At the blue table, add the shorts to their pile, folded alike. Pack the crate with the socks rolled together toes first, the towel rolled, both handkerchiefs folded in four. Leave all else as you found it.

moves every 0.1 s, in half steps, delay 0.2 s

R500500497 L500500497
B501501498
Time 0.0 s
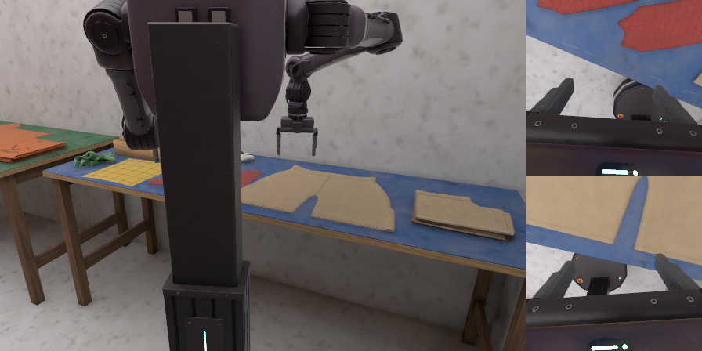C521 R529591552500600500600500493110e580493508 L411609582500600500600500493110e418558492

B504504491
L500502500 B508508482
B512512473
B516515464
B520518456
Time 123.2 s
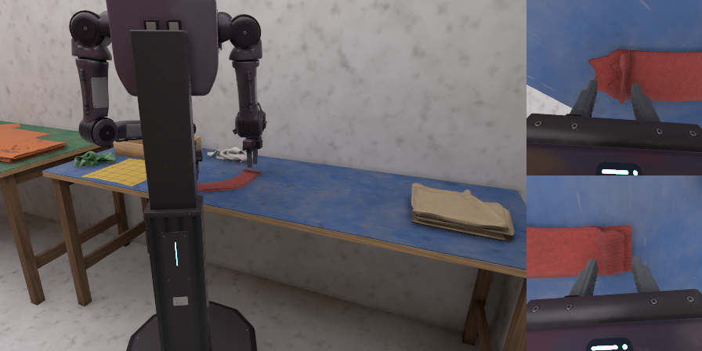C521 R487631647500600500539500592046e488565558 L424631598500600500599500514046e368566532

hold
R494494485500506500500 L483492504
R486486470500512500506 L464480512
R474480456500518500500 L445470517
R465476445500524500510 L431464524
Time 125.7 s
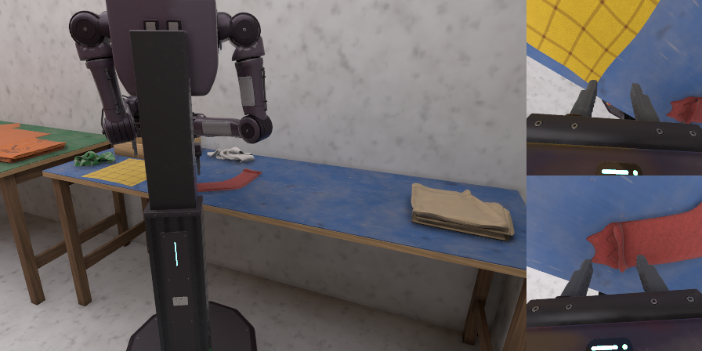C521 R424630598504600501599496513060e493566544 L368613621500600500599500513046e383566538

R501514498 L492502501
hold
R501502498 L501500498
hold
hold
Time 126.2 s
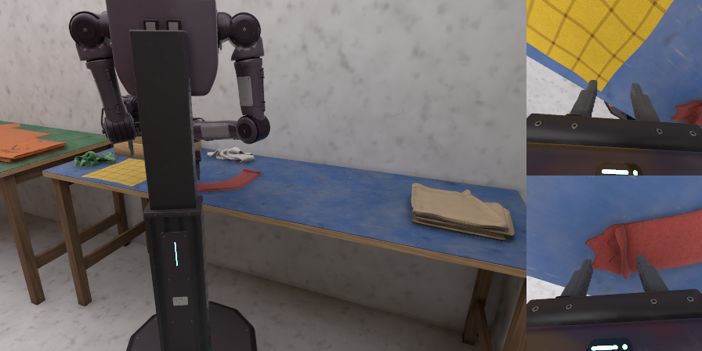C521 R424634598505600501599495513060e492566544 L365613622500600500599500513046e382566539

hold
R501508498
R501514498
R501520498
R503526500
R504528498
R503526497
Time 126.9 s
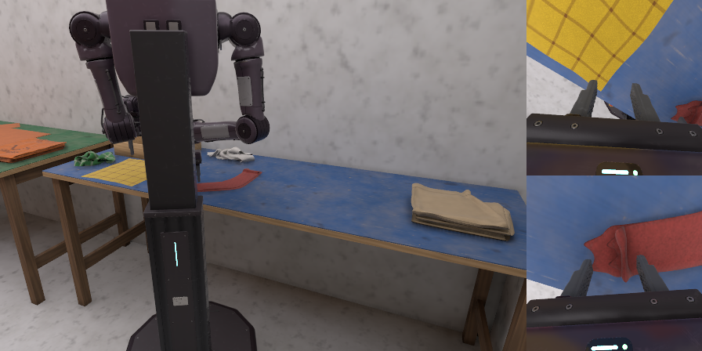C521 R424637598505600501599495513060e491566544 L365613622500600500599500513046e382566539

R501522498
R503516500
R502508501
R501504498
R501504498
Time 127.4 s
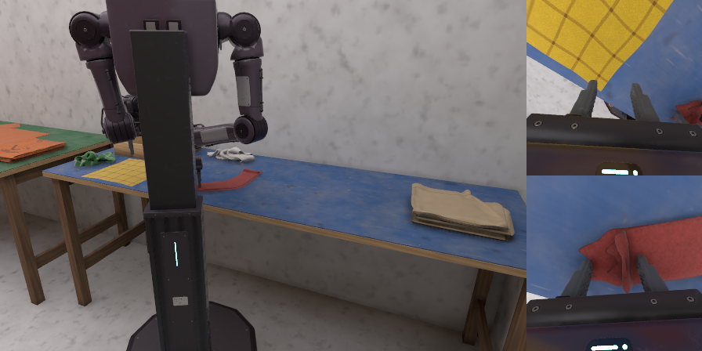C521 R424642598505600501599495514060e490566543 L365613622500600500599500513046e382566539

hold
R501504498500500500491
R506504499
R508504499500500500481
R510504500
R511504499500500500486
R511502499
R510502498500500500489
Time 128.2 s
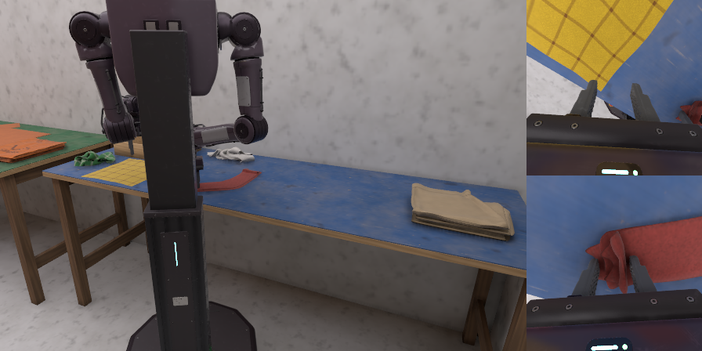C521 R426642599505600501599495514035e491566542 L365613622500600500599500513046e382566539

R510504498
R508504499500500500490
R508502499
R508502499500500500494
R511504499500500500495
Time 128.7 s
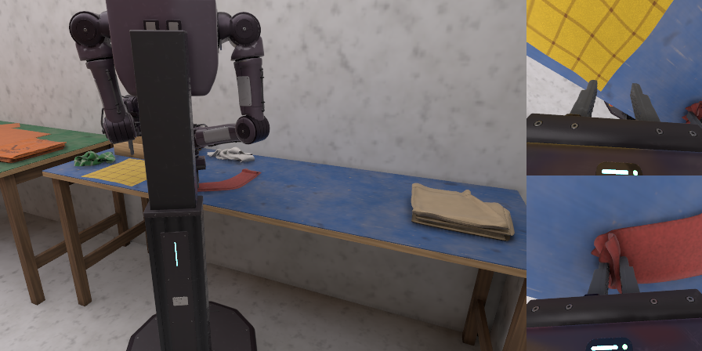C521 R428642599505600501599495513011e492566542 L365613622500600500599500513046e382566539

R510504498
hold
hold
R503502500
hold
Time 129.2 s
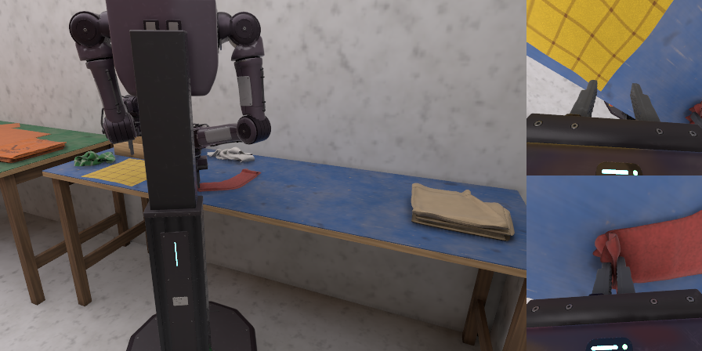C521 R430642599504600501599495513006e493566541 L365613622500600500599500513046e382566539

hold
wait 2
Re511500506
Re515498513
Re514498514
Re510500516
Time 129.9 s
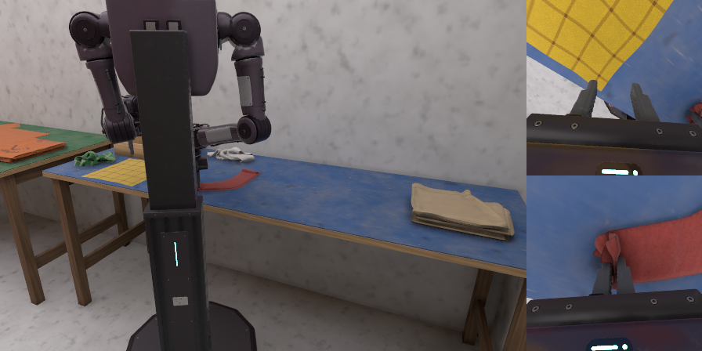C521 R430642599505600501599495513006e495565542 L365613622500600500599500513046e382566539

Re509500518
Re508500519
Re505500522
Re505498525
Re503498528
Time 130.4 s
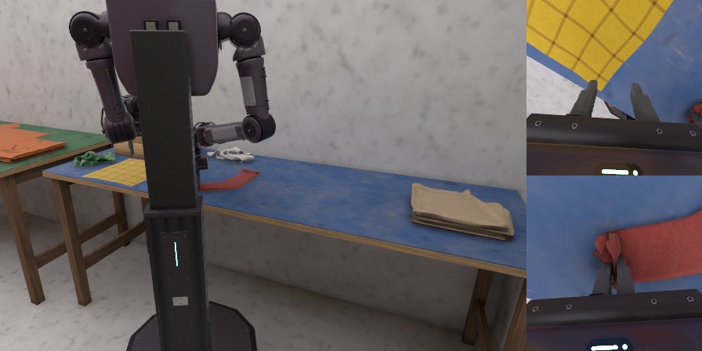C521 R430642599505600501599495513006e497565548 L365613622500600500599500513046e382566539

Re502498533
Re502498535
Re503496541
R500504497499500502500e504494542
R500500497499500507500e511494525
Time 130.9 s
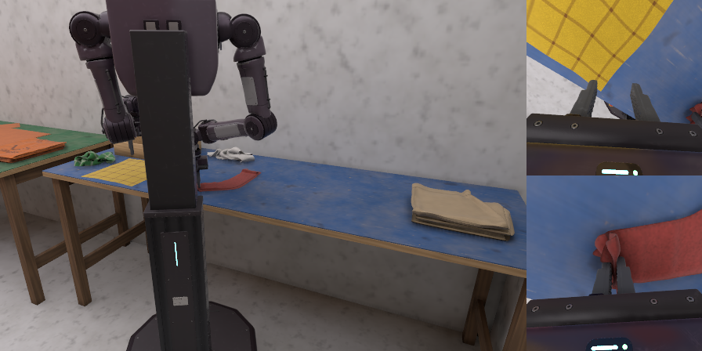C521 R430642599505600501599495513006e498564558 L365613622500600500599500513046e382566539

R501496498497500513500e520494501
R501492498497500523500
R501488498496500530500
R504486498496500533500
R504486501496500533500
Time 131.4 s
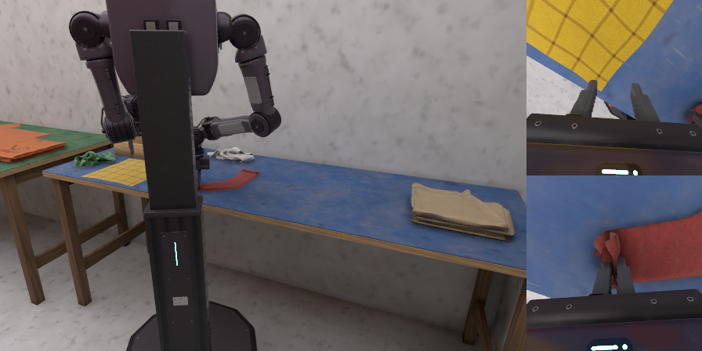C521 R430640599492600499599509513006e506562559 L365613622500600500599500513046e382565539

R506490499496500533500
R506492499495500535500
R506492499495500535500
R508494499496500533500
R510494500496500533500
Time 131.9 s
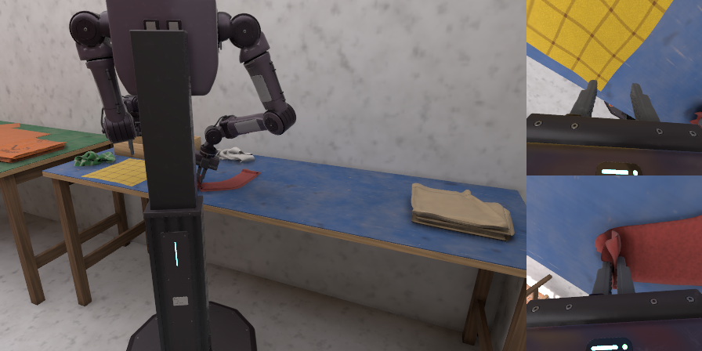C521 R432637599461592495591540512006e517559554 L365613622500600500599500513046e382565539

R511496499496500533500
R511498499496500533500
R511502499496500533500
R514506501496500533500
R516508500495500532500
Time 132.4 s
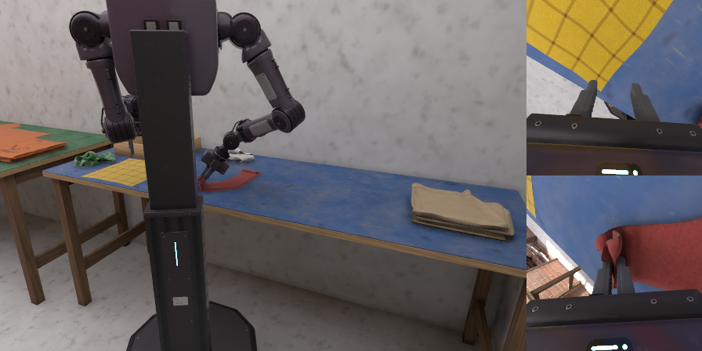C521 R434635600434575491574566510006e522556550 L365613622500600500599500513046e382565539

R513508500496500527500e503498518
R510508500498500522500e503498521
R507506501e503498513
hold
hold
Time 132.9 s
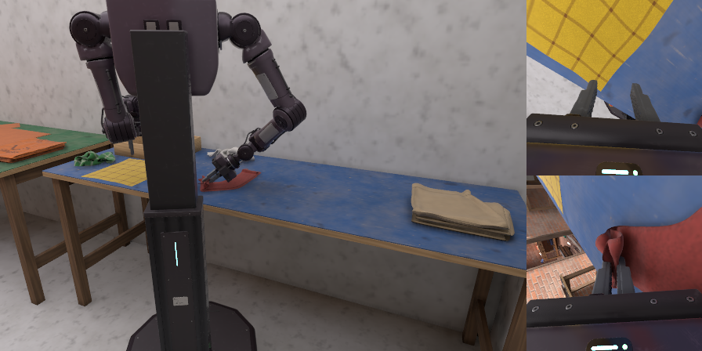C521 R438637600418556489556583508006e523556554 L365613623500600500599500513046e382566539

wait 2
R498502499500500500505
hold
R500502497500500500507
hold
R501500498500500500506
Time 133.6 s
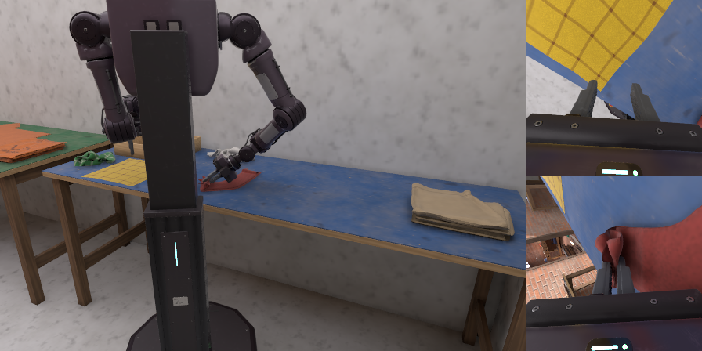C521 R438637600418556489556583508013e523556554 L365613622500600500599500513046e382566539

hold
hold
hold
R506498499
R516492500
R524486502500500500503
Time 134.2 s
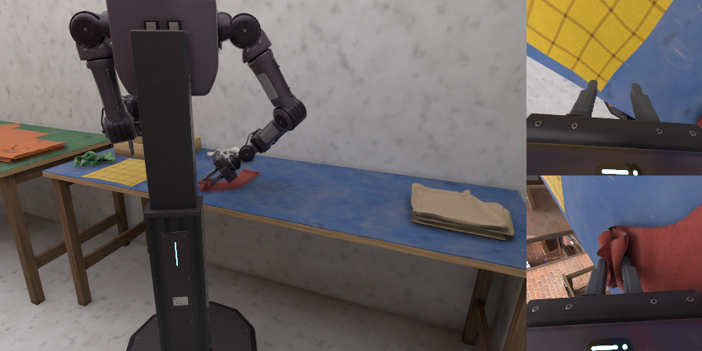C521 R438637600418556489556583507019e523555554 L365613622500600500599500513046e382566539

R527482502
R520484501501500493509
R508486499504500480500
R500486497504500470510
R498486499505500465500
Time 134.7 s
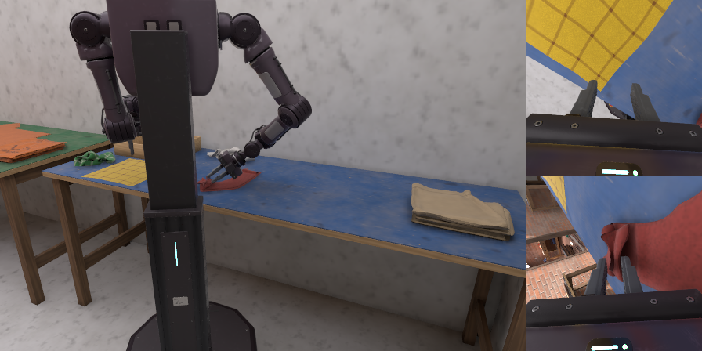C521 R444633601421560489559580508028e528552552 L365613623500600500599500513046e382566539

R497490497505500465506
R498492499505500465500
R498494499505500465506
R497496497504500467500
R494498498504500467504
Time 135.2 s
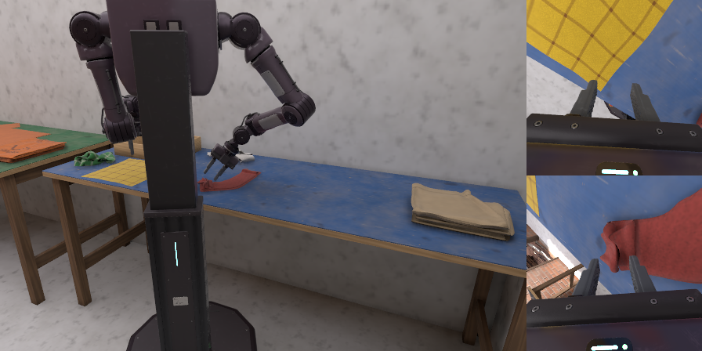C521 R444629601444583493582556511046e529552552 L365613622500600500599500513046e382566539

R494500498505500465500
R493502496505500465504
R490504497504500467500
R487504497504500464503
R485504496504500464500
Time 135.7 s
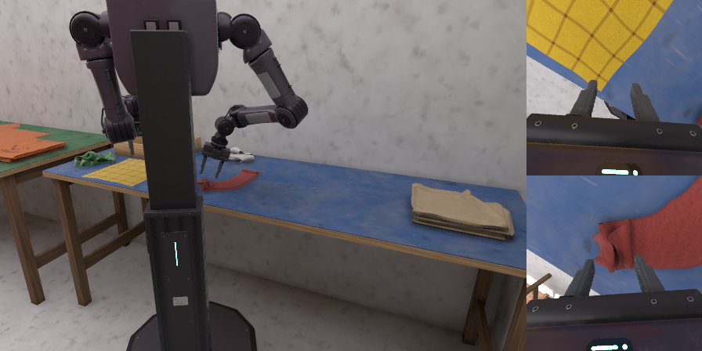C521 R442629601473596497595527512054e520556559 L365613623500600500599500513046e382566539

R480504496504498470504e435514550
R481504498503498477500e461488585
R483504496502498481500e475464615
R488506495501500483500e473444630
R506506499501502486500e476446605
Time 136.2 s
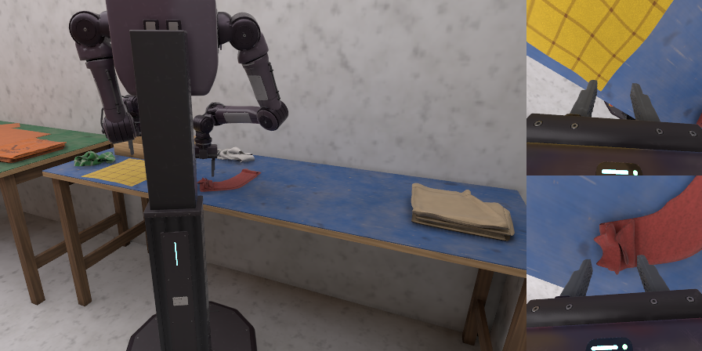C521 R437629600500600500599500514061e507556578 L365613622500600500599500513046e382565539

R512504502499502492500
hold
hold
R500502497500500500500
hold
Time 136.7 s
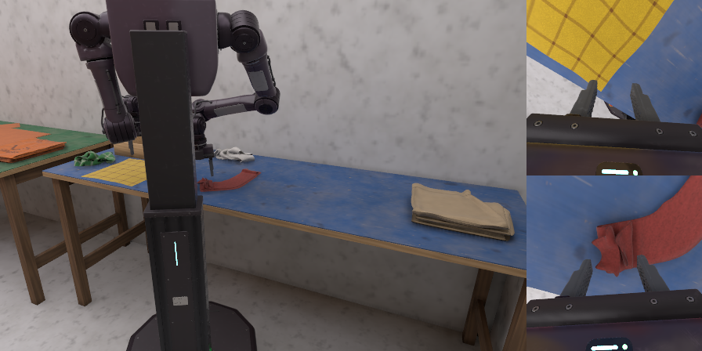C521 R438630600509600501599491513061e504549592 L365613622500600500599500513046e383566539

hold
R503518500500500500503
R507534504500500500504
R510538503
R506536502
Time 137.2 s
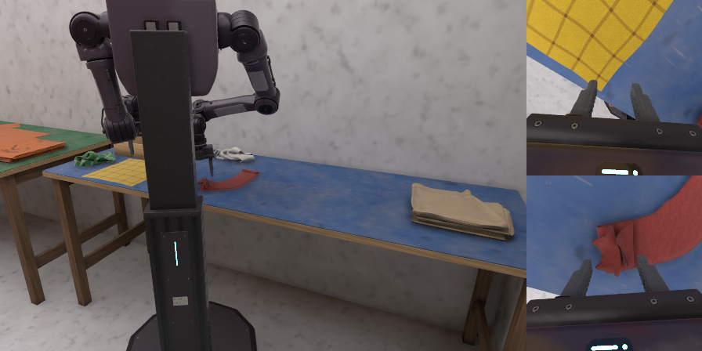C521 R438633601509600501599491513061e504549591 L365613622500600500599500513046e383566539

R504532501
R503526500502500501497e502496501
R501520498
R503514500500500500491
R504508498
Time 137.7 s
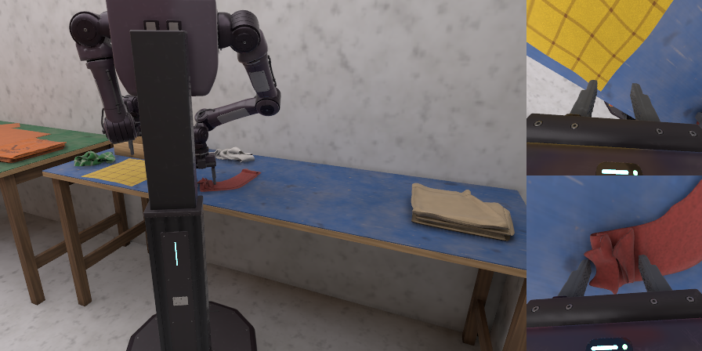C521 R439641601509600501599491513065e505549590 L365613623500600500599500513046e382565539

R506502499500500500485
R508502499
R508502499502500501494
R507500498
R507500498500500500500
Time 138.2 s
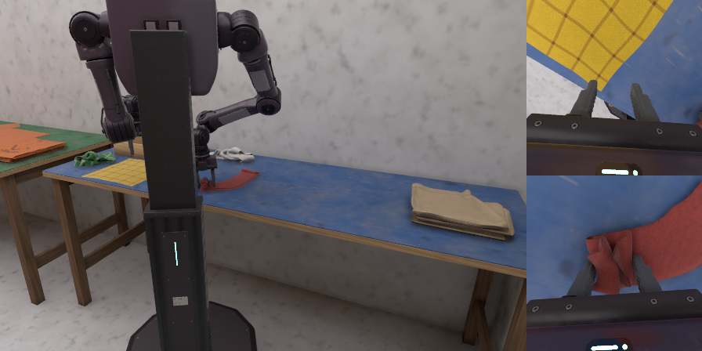C521 R441642602509600501599491513045e506549590 L365613622500600500599500513046e382565539

hold
hold
R500502500
hold
hold
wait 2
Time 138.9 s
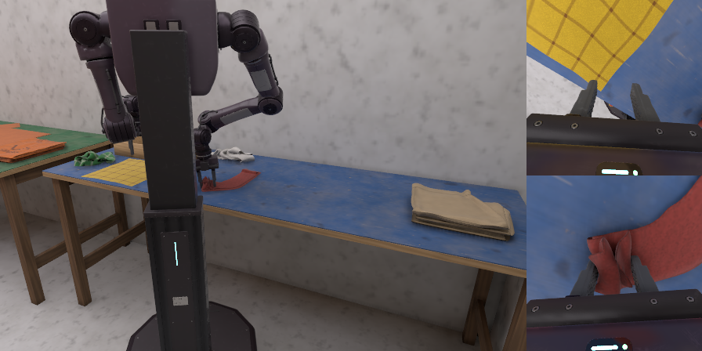C521 R442642602509600501599491513044e507549590 L365613622500600500599500513046e382565539

R504498498498500512496
R504496498497500526493
R506494499496500530500
R507492498496500530500
R506494499496500530500
R504494498497500532494
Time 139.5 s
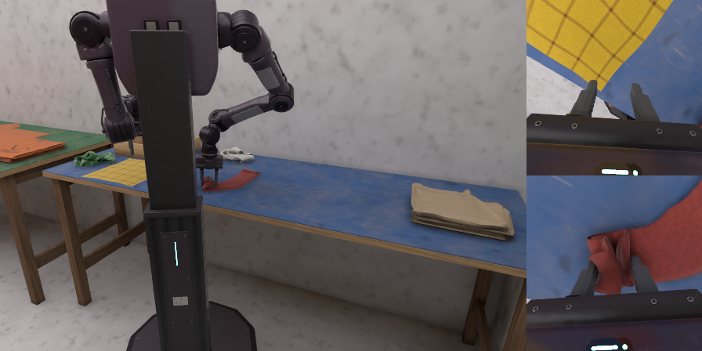C521 R443640602489599498598512513037e520545586 L365613622500600500599500513046e382565539

R506494499497500532500
R506496499496500530500
R506496499496500530500
R506496499496500530496
R507498501497500529500
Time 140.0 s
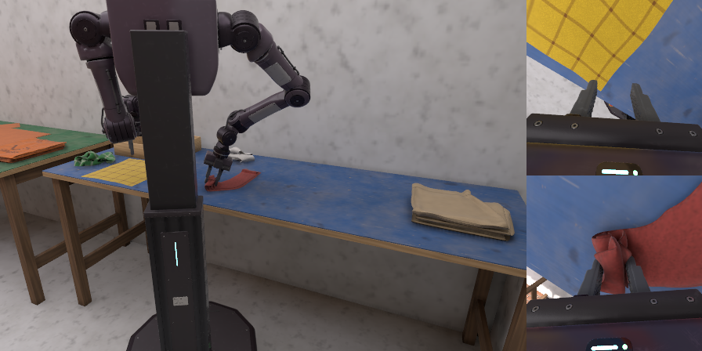C521 R444639602461592495591540512031e533539580 L365613622500600500599500513046e382565539

R507498498497500529497e523484488
R507496498496500530500
R507496501496500530500
R507498501496500530500
R507500498496500530496
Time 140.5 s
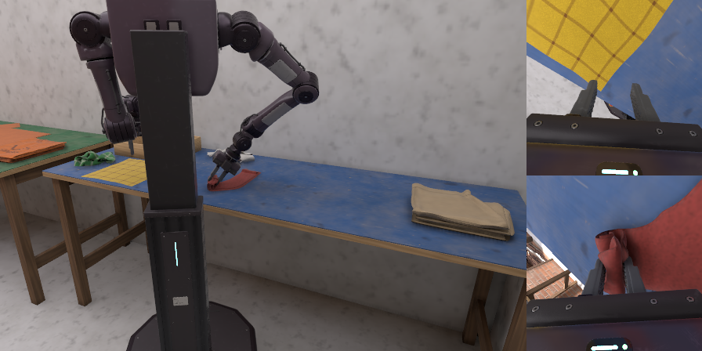C521 R446637602437577491576564510024e538536576 L365613622500600500599500513046e383566539

R507500498497500529500
R507498498497500526500
R503498500499500517500
hold
hold
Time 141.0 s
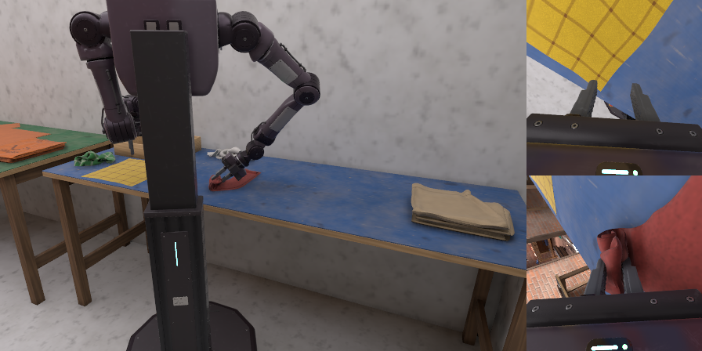C521 R448637603420559489559581508020e538537574 L365613623500600500599500513046e383566539

R500502497
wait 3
R500502497
hold
hold
R508502499502500488503
R514502501502500476506
R516502503503500471500
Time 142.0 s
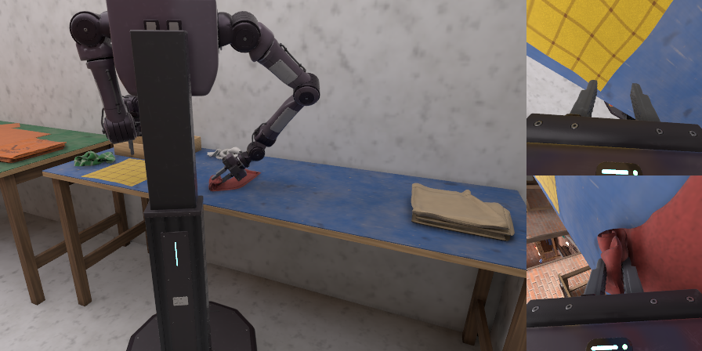C521 R448637602421560489559580508020e539537573 L365613623500600500599500513046e382566539

R517504501504500473504
R518504500504500473500
R518504500504500470504
R520502501504500470500
R520502501504500473505
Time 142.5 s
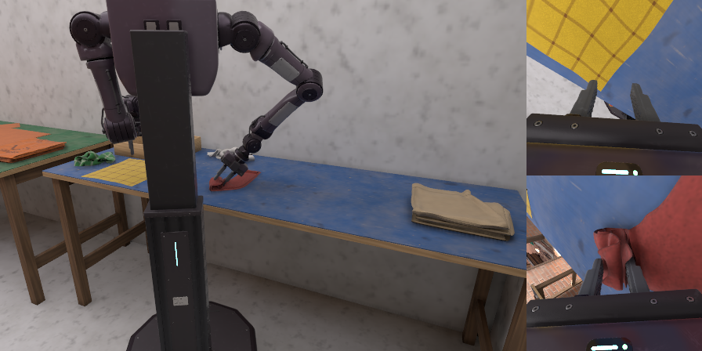C521 R453637603439579492578562511034e541533575 L365613622500600500599500513046e382566539

R520504501504500473500
R520504501503500471504
R519502502503500471500
R520504501503500471505e488502521
R518504500503500471500
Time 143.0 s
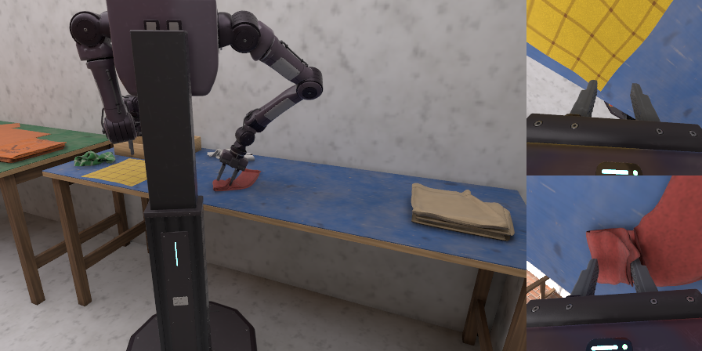C521 R459638604463593495592538512043e540533577 L365613622500600500599500513046e382566539

R517504501504500473500
R511502499504500483500
hold
R501502498
hold
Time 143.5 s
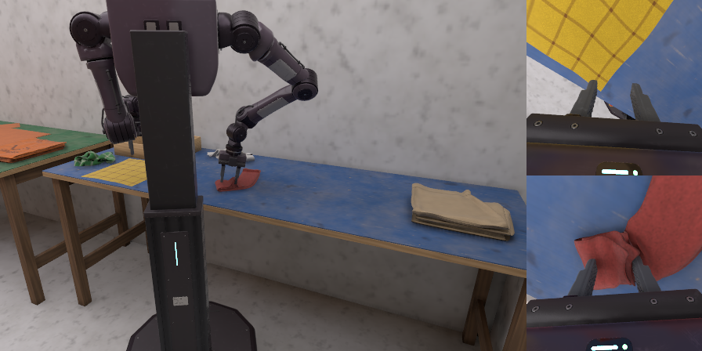C521 R463638604483599498598517513048e537534581 L365613623500600500599500513046e383566539

hold
hold
R500486497499500492500
R497470497501500483500
R490466500504500483500
R481472495501500486500
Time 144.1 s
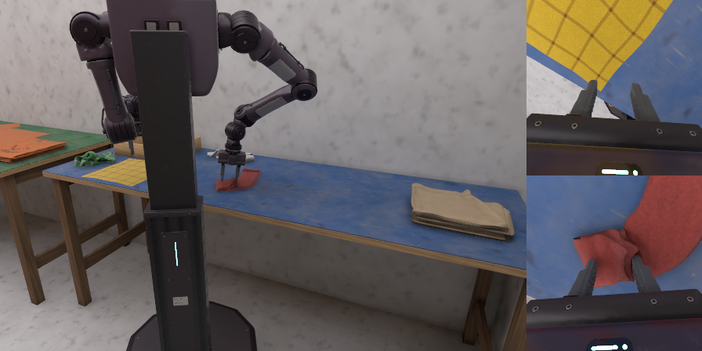C521 R463635604489599498599511513048e536534582 L365613622500600500599500513046e383566539

R471478494500500487500
R464484494502500488500
R475490495502500491500
hold
R501502498
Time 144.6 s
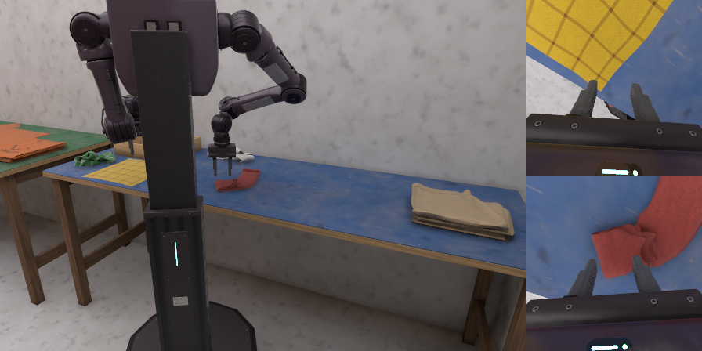C521 R456629603500600500599500513048e527539588 L365613623500600500599500513046e383566539

hold
R501504498500500500508
R517508501500500497500
R534514502501500496524
R542524503501500493500
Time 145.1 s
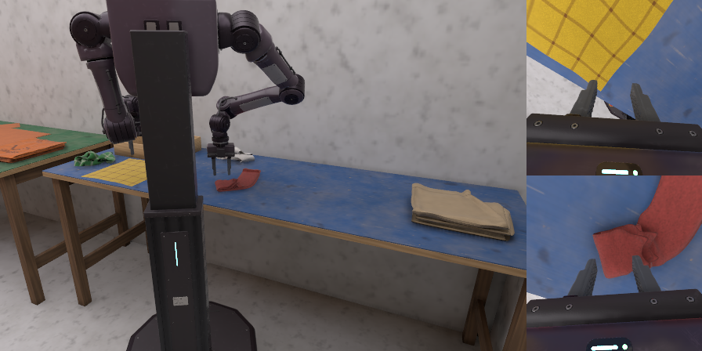C521 R458630604501600500599499513053e527539588 L365613622500600500599500513046e383566539

R539530503502500491504
R523532501501500493500
R507532498e493502502
R498526499
R498520499
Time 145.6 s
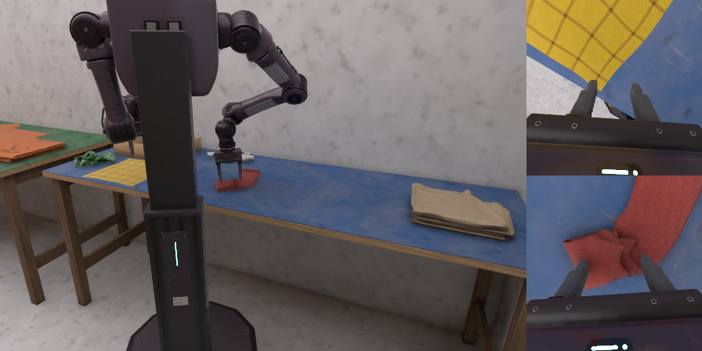C521 R466637604507600500599493513072e528539587 L365613623500600500599500513046e383566539

hold
R501504498
hold
hold
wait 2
R497504497501500506495
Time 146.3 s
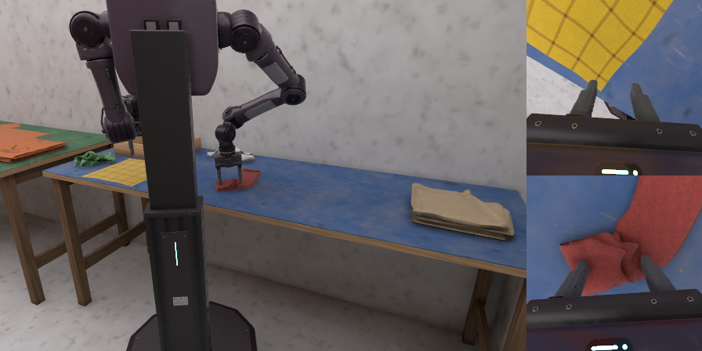C521 R465639605507600500599493513072e527539587 L365613622500600500599500513046e382565539

R496506499500500510490
R495506496500498510500
R494504498500498510485
R494504498498500512500
R493504499498502512479
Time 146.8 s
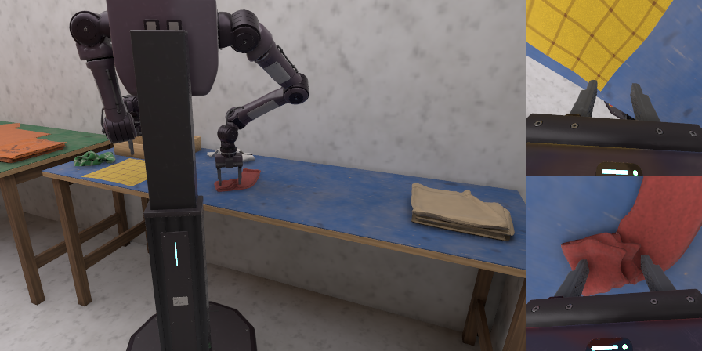C521 R464640604500600500599500514072e530538585 L365613622500600500599500513046e382565539

R494504498500500510500
R494504498499500507489
R491502498499500504500
R490502497499500504492
R490502497501500506500
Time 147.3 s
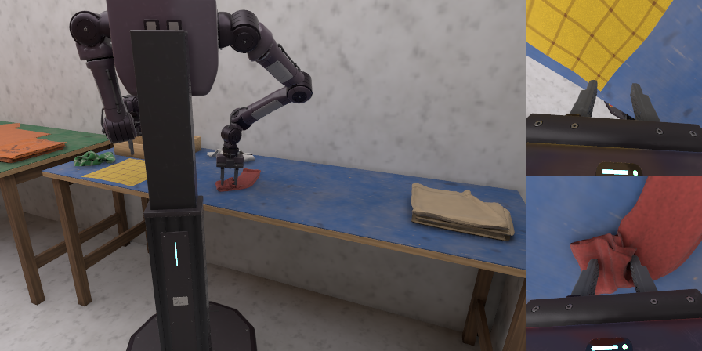C521 R463641604492600499599509513043e532537583 L365613622500600500599500513046e382565539

R493502496
R495502496
hold
hold
hold
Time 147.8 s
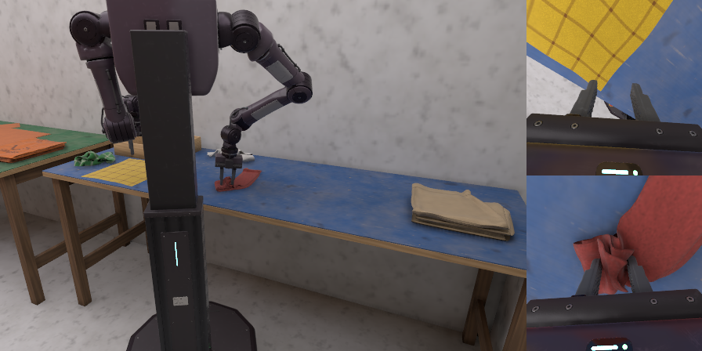C521 R461641604489599499599511513035e532537583 L365613622500600500599500513046e382565539

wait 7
R498500499499500494503
R500498497500500490500
R501496498503500487500
R501494498503500487500
R498492499502500491500
R500492500501500496495
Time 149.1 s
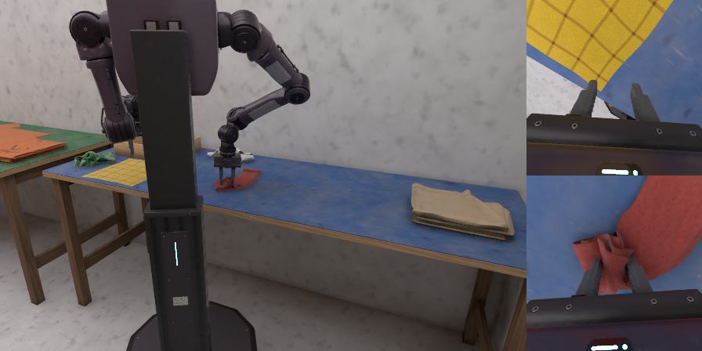C521 R461640604497600500599503513038e529539585 L365613623500600500599500513046e382565539

R498496499
R496498499500500500489
hold
R497500497500500500482
R497500497
